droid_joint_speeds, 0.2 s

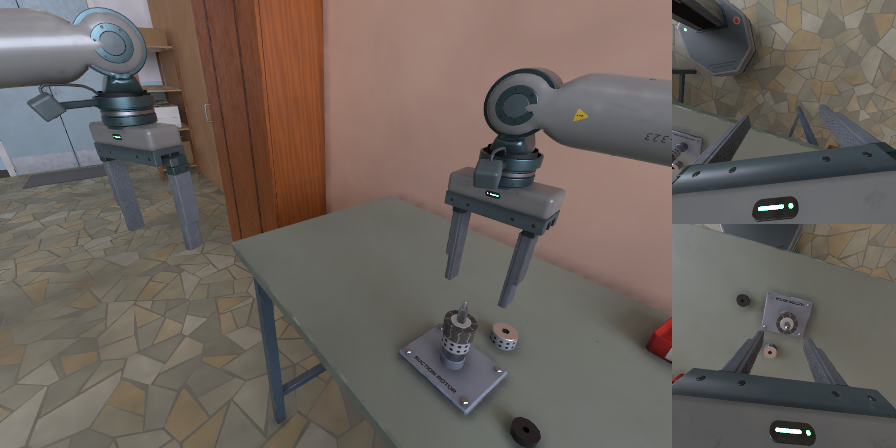R joints 113 13 -90 89 -69 95 -80, 573 19 1034, 1 0 -100, 39 92 0, 74. L joints 3 120 15 111 124 -94 26, 405 488 1094, 0 0 -100, 0 100 0, 128. Torso joints 573. Camera 136 43 1329, 80 40 -45, 44 -90 0

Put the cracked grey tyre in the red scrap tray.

[-0.19, 0.01, -0.16, 0.26, -0.19, -0.27, 0.17, 0.42, 0.00, 0.00, 0.00, 0.00, 0.00, 0.00, 0.00, 0.00, 0.002]
